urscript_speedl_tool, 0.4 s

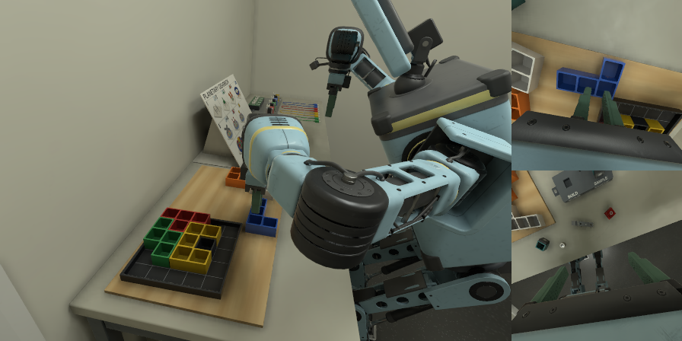R 278 252 912, 0 100 0, 32 0 95, 110. L 29 416 553, -1 100 0, -19 0 -98, 22. Base. Camera 1290, 3 49 87, 100 -6 0

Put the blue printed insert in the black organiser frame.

speedl(in_tool([0.000, 0.000, 0.000, 0.00, 0.00, 0.00]), a=5) # right
rq_move(0) # right
speedl(in_tool([-0.001, -0.001, 0.057, 0.00, 0.00, -0.02]), a=5) # left
rq_move(205) # left
set_base([0.000, 0.000, 0.000])
